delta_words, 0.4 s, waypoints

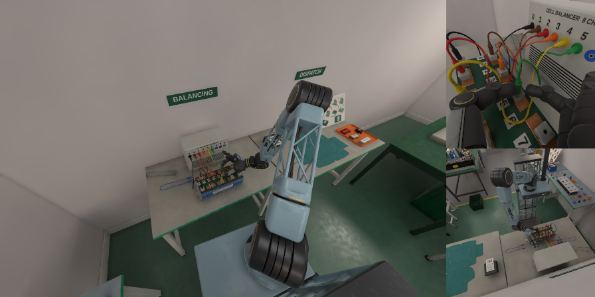R -10 819 638, -90 42 14, 16 1 99, 16, tips 0 -20 158, 30 120 161, 0 19 160, -30 121 160. Camera 955, 0 71 71, 100 0 0

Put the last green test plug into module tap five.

R left 6 up 8 near 2 tipnear 2 open 1t500499500i500505496m500499500r500504497
